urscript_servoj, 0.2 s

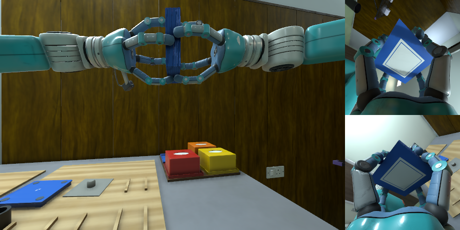R joints 90 64 -72 108 10 26 -83, 450 -14 377, 2 100 0, -12 0 -99, 100, tips 0 -58 123, 57 0 123, 0 55 123, -58 0 124. L joints 76 57 -54 107 -22 27 23, 449 10 376, 1 -100 1, 100 1 8, 98, tips 0 58 125, 54 0 124, 0 -54 124, -55 0 124. Torso joints 381. Base. Head 0 0. Camera 168 0 245, 100 0 0, 0 -100 0
servoj([1.5627, 1.1085, -1.2601, 1.8772, 0.1712, 0.4511, -1.4427]) # right
rq_move(53) # right
set_thumb([0.000, -0.058, 0.123]) # right
set_index([0.057, 0.000, 0.123]) # right
set_middle([0.000, 0.055, 0.123]) # right
set_ring([-0.058, 0.000, 0.124]) # right
servoj([1.3304, 1.0003, -0.9339, 1.8665, -0.3860, 0.4751, 0.3958]) # left
rq_move(56) # left
set_thumb([0.000, 0.058, 0.125]) # left
set_index([0.054, 0.000, 0.124]) # left
set_middle([0.000, -0.054, 0.124]) # left
set_ring([-0.055, 0.000, 0.124]) # left
set_torso([0.381])
set_base([0.000, 0.000, 0.0000])
set_head([0.0011, 0.0016])

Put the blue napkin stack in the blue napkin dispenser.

rq_move(92) # right
set_thumb([0.000, -0.050, 0.124]) # right
set_index([0.039, 0.000, 0.123]) # right
set_middle([0.000, 0.038, 0.123]) # right
set_ring([-0.040, 0.000, 0.124]) # right
rq_move(89) # left
set_thumb([0.000, 0.052, 0.125]) # left
set_index([0.040, 0.002, 0.124]) # left
set_middle([0.000, -0.038, 0.123]) # left
set_ring([-0.041, 0.002, 0.124]) # left
set_base([0.000, 0.000, 0.0006])
